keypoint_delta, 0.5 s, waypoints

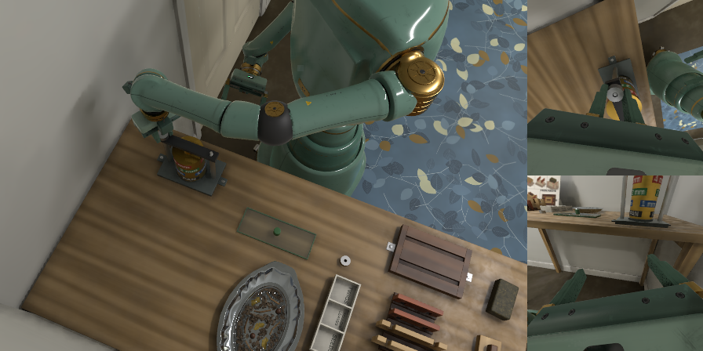R 6 1315 780, -20 13 -97, -95 -26 16, 110. L -196 1109 578, 0 100 0, 80 0 60, 26. Base. Camera 2083, 5 92 39, 100 -6 0

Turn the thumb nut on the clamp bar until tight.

R500500500500500500500500500 L501501500494500456502499545 B500500500
